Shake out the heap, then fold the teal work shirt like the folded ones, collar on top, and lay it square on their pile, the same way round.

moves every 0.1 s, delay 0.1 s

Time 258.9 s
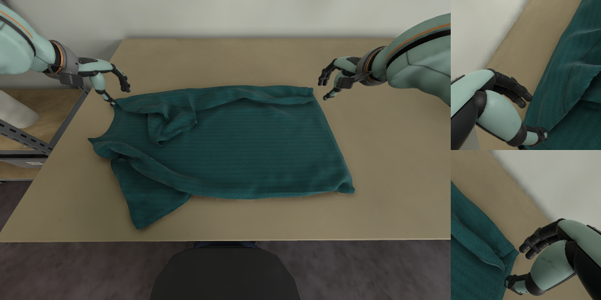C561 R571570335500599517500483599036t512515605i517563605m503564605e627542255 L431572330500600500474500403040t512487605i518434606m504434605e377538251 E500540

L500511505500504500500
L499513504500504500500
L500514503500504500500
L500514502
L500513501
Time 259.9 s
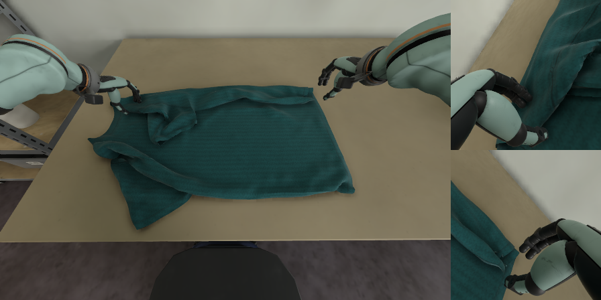C561 R571570335500599517500483599036t512515605i517563605m503564605e627542255 L431585333500600499467499406040t512487605i518434606m504434605e377545253 E500540

hold
Lt501496500i500503500m500503500
Lt501494500i500506500m500505500
Lm500505500
Lt500495500i500506500m500505500
Lt500495500i500506500m500505500
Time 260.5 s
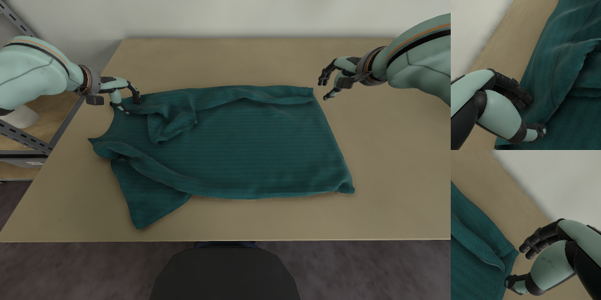C561 R571570335500599517500483599036t512515605i517563605m503564605e627542255 L431585333500600499467499406030t513482605i518440606m504439605e377545253 E500540

Li500506500m500505500
Lt500495500i500506500m500505500
Lt500495500i500506500m500505500
Lt500495500i500506500m500505500
Lt500495500i500507500m500505500
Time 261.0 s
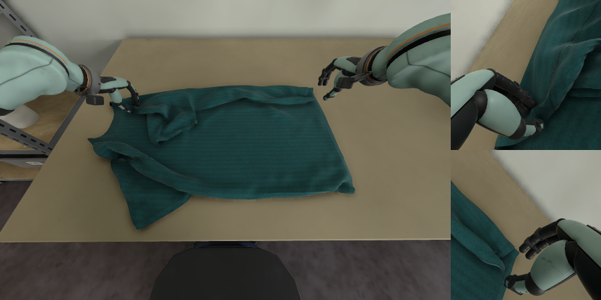C561 R571570335500599517500483599036t512515605i517563605m503564605e627542255 L431585333500600499467499406015t513475605i518448606m504447605e377545253 E500540

Lt500495500i500507500m500505500
Lt500495500i500507500m500505500
Lt500495500i500507499m500506500
Lt499494500i499508498m500506500
Lt500494500m500506500
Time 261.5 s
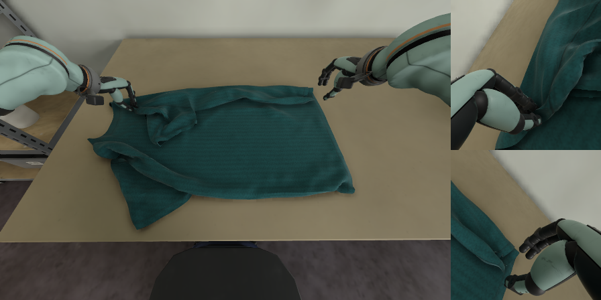C561 R571570335500599517500483599036t512515605i517563605m503564605e627542255 L431585333500600499467499406002t513470605i518457606m504454606e377545253 E500540

Lt500492499m500506499
Lt500494498i500503499m500502499
Lt502480493i498512495m500507496
Lt504468484i497521489m501511493
Lt506460477i497527485m501514492
hold
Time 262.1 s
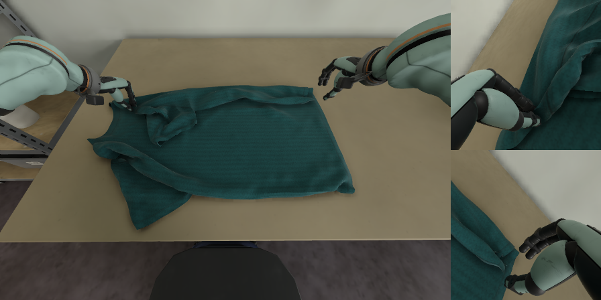C561 R571570335500599517500483599036t512515605i517563605m503564605e627542255 L431585333500600499467499406000t511469606i515457606m502458606e377545253 E500540

Lm503512493
hold
hold
L500496500
L500493501
L499490502
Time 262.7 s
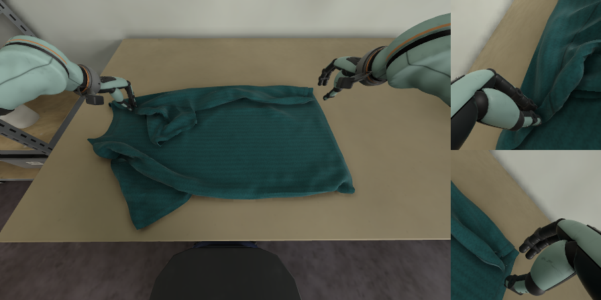C561 R571570335500599517500483599036t512515605i517563605m503564605e627542255 L431585334500600499467499406000t513469606i518458605m503458606e377545253 E500540

L499488503501499500500
L499487506501498500500
L498488509500498500500
L497491512500498500500
L497494513501497500500
